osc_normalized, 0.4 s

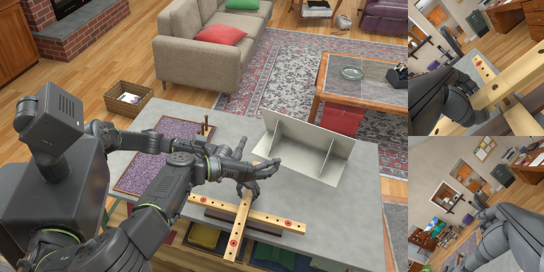R 560 22 602, 68 73 -1, 72 -68 -15, 81, tips 13 -10 103, 18 89 104, 3 90 105, -11 90 102, -24 88 86. L 593 232 128, 8 -14 -99, -93 36 -12, 31, tips 13 -18 104, 17 -61 105, 3 -61 105, -10 -62 102, -23 -58 92. Base. Camera 416 -528 1165, 1 73 -68, 100 -2 -1

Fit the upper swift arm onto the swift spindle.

[0.002, -0.002, -0.001, 0.000, 0.000, 0.000, -1.00, 0.000, 0.000, 0.000, 0.000, 0.000, 0.000, 0.000, 0.000, 0.000, 0.000, 0.000, 0.000, 0.000, 0.000, 0.000, 0.007, -0.002, -0.088, 0.150, -0.041, 0.000, 0.60, 0.000, 0.000, 0.000, 0.000, 0.000, 0.000, 0.000, 0.000, 0.000, 0.000, 0.000, 0.000, 0.000, 0.000, 0.000, 0.000, 0.000, 0.000]
